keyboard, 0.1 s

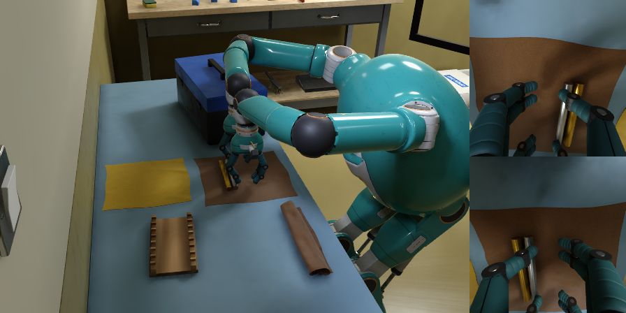R 8 757 1281, 0 100 0, 98 0 20, 32, tips 0 -25 146, 12 24 147, -12 24 147. L 30 758 1166, 0 100 0, -98 0 -20, 32, tips 0 25 146, 12 -24 147, -12 -24 146. Base. Camera 788, 0 51 86, 100 0 0

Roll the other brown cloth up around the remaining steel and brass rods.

R> a3 L> a4 f1 s1
